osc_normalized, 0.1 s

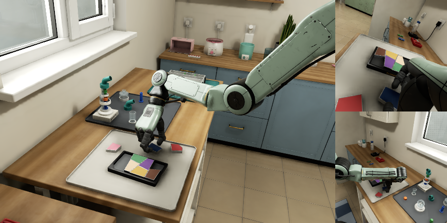R 566 82 833, -19 -1 -98, -7 100 0, 21, tips 23 28 129, 23 84 131, 8 53 79, -13 50 70. Camera 12 751 1450, 53 -71 -46, -78 -63 6

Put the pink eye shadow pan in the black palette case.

[0.000, 0.000, 0.000, 0.000, 0.000, 0.000, 0.62, 0.000, 0.000, 0.000, 0.000, -0.001, -0.006, 0.000, 0.002, 0.011, 0.000, -0.003, 0.016]
